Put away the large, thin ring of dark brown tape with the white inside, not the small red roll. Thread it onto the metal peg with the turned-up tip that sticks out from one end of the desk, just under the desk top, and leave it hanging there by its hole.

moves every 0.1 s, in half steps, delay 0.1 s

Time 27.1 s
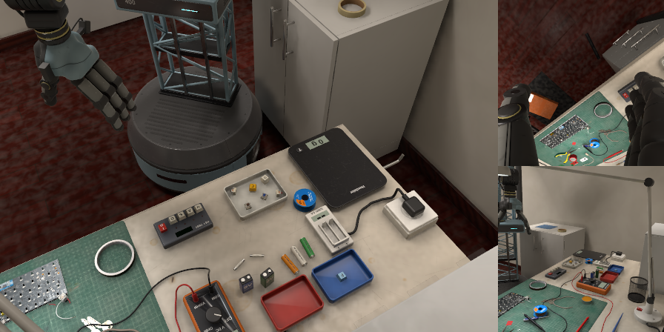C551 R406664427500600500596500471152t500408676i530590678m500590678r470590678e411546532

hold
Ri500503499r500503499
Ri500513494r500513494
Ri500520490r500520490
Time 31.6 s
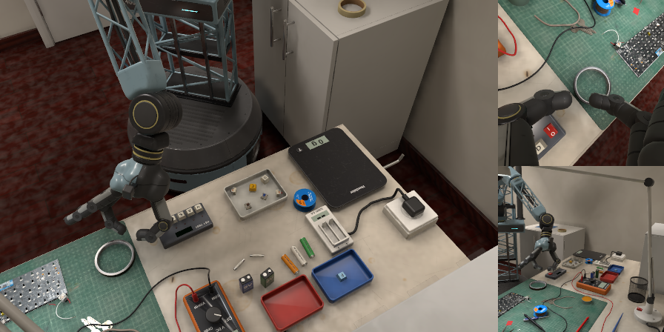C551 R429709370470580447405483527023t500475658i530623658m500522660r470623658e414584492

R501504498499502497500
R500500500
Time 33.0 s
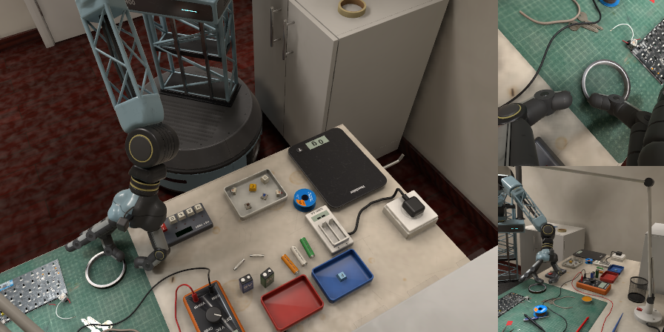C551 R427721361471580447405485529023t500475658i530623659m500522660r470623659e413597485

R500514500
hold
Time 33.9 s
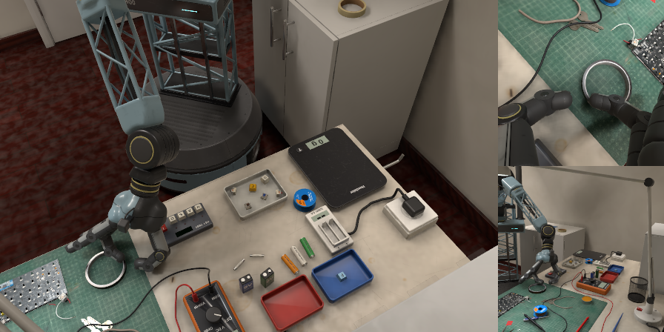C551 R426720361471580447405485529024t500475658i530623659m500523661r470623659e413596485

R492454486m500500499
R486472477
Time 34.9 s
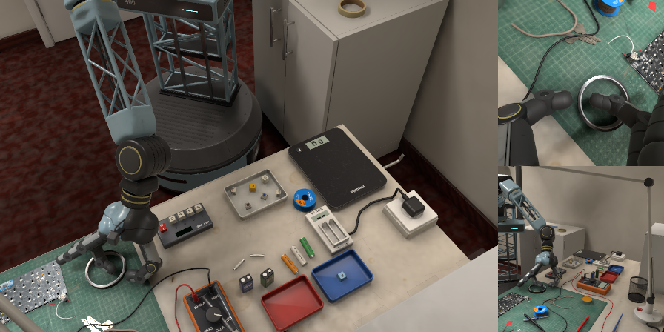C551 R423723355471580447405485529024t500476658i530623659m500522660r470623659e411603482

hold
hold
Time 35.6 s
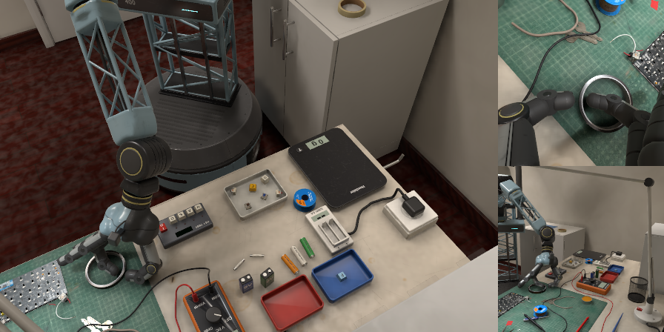C551 R423723355472580447405485529014t500480657i530622659m500517660r470622659e411603482

Rt500503500m500495500
Rt500503501m500495500
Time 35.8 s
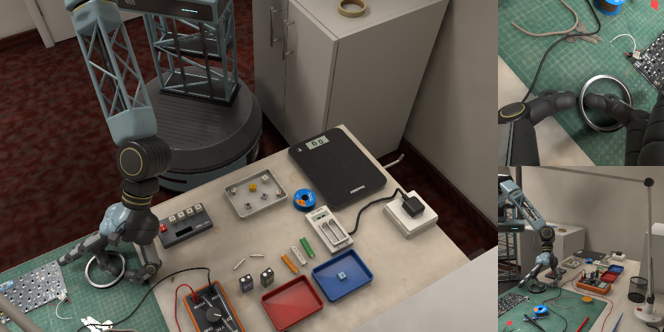C551 R423723355471580447405485529010t500481657i530622659m500514660r470622659e411603482

Rt500504501m500495500
Rt500504500m500495500
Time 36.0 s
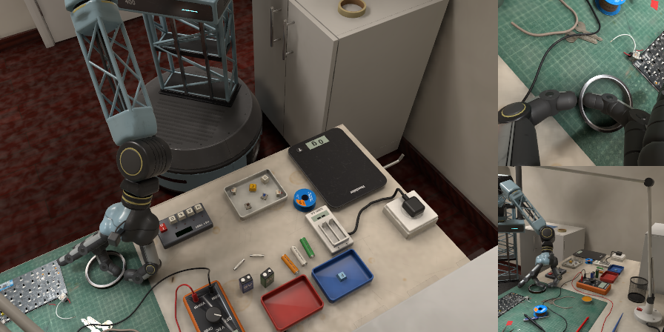C551 R423723355471580447405485529005t500483658i530622659m500511660r470622659e411603482

Rt500504500m500496500
Rt500499500m500499500
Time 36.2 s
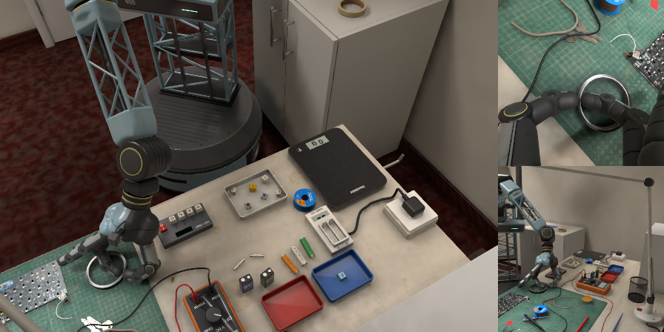C551 R423723355471580447405485529001t500485658i530622659m500509661r470622659e411603482

Rt500502498i500501499m500494496r500501499
Rt500506496i500498502m500489493r500498502
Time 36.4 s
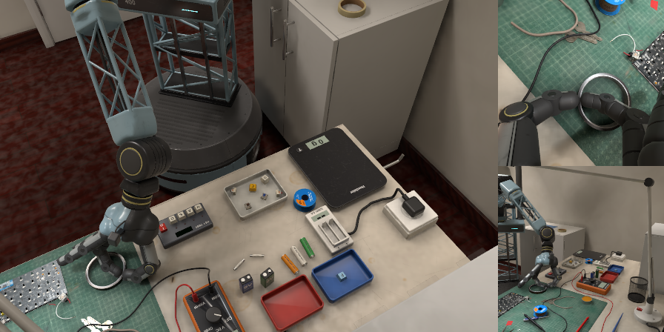C551 R423723355471580447405485529001t500484658i530622660m500509660r470622660e411603482

Rt500509495i500494505m500486491r500494505
Ri500492506r500492506
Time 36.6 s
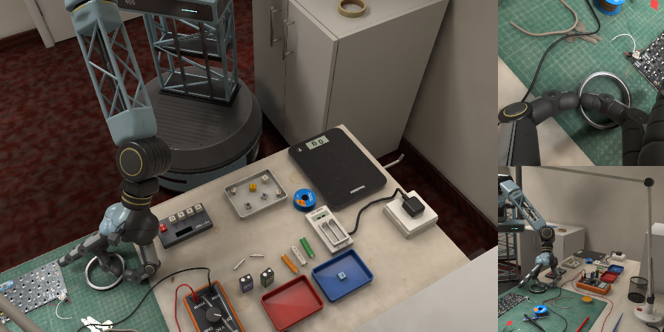C551 R423723355471580447405485529000t500485657i530619662m500508660r470619662e411603482

Rt500510495i500492506m500486491r500492506
Ri500494504r500494504
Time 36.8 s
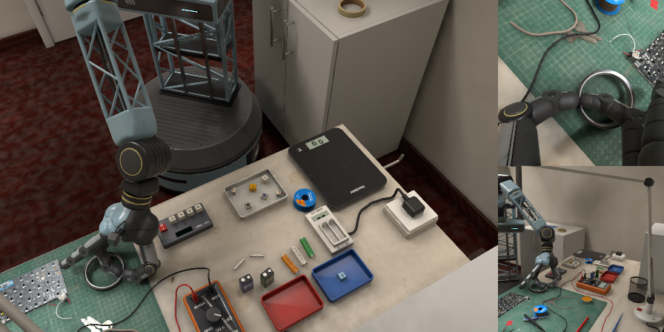C551 R423723355471580447406485529000t500485658i530611668m500508660r470614666e411603482

Ri500498501r500495504
hold
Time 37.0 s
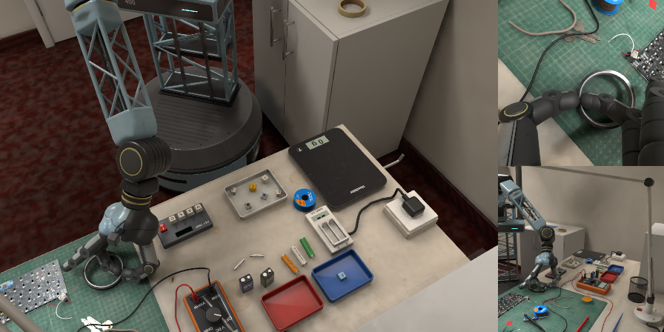C551 R422723355470580448406484529000t500485658i530606672m500508660r470612667e411603482

R503498499e506492501
R503486499e506482501
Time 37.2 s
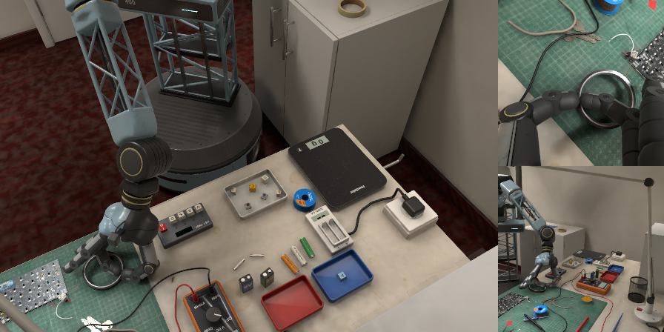C551 R422723355470580448406484529000t500485658i530603673m500508660r470613667e412603482

R503470499e502468501
R498452499t500508496i500504497m500488493r500497502e497456501
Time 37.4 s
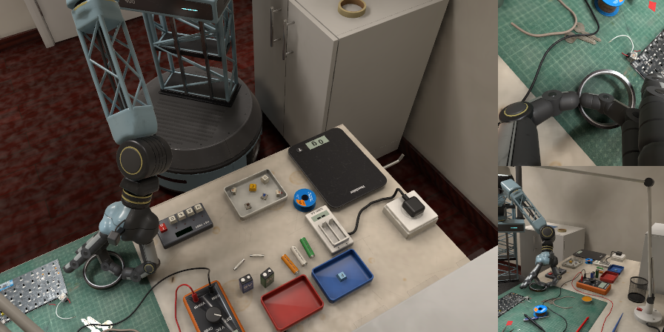C551 R423720355471580447405485529000t500485658i530603673m500508660r470610669e412600482

R498444499t500505497m500492496r500498501e496450502
R500450500t500504498m500494497r500498501e499454502
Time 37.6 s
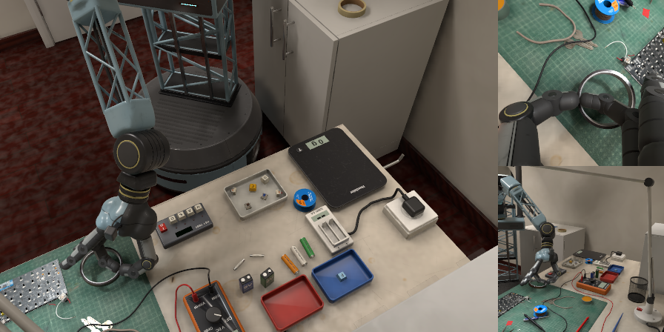C551 R423714355471580447405485529000t500485658i530602674m500508660r470608670e412594482

R500458500r500498501e500458500
R500458500r500496502e500458500
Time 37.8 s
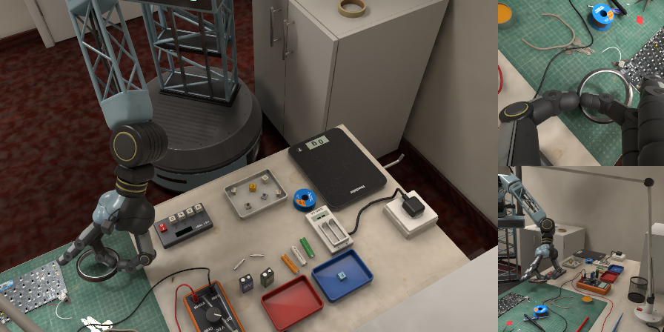C551 R423710355471580447405485529000t500486658i530601674m500508660r470607671e412590483

R500456500t500505498m500493496r500496502e500458500
R499458502r500496502e500460500
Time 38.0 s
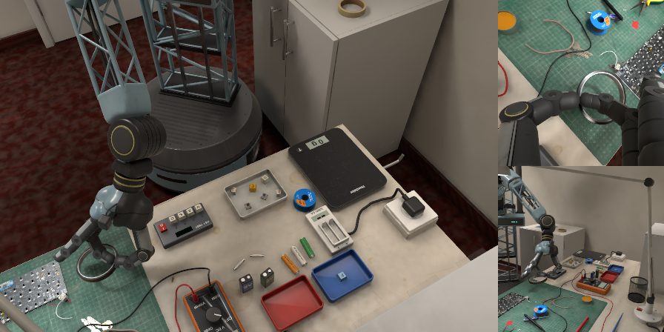C551 R423705355471580447405485529000t500486658i530601674m500508660r470604672e412586483

R499462502r500496502e500462500
R500466500r500496502e501464498
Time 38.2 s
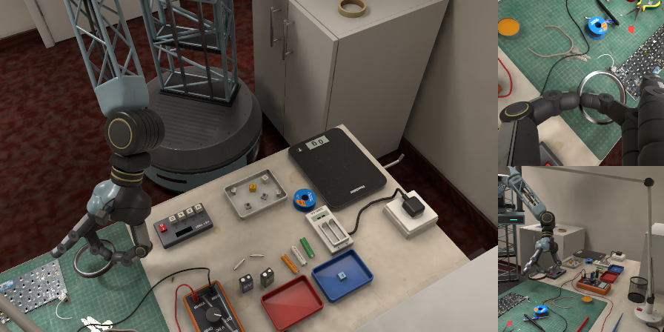C551 R423701355471580447405485529000t500486658i530601674m500508660r470602673e412582483

R500474500e503468495
Rr500497501e502482497
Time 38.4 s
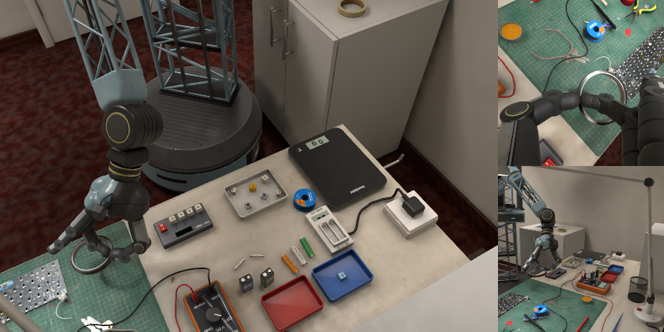C551 R423698355471580447405485529000t500486658i530601674m500508660r470599675e412578482

hold
Rr500497501
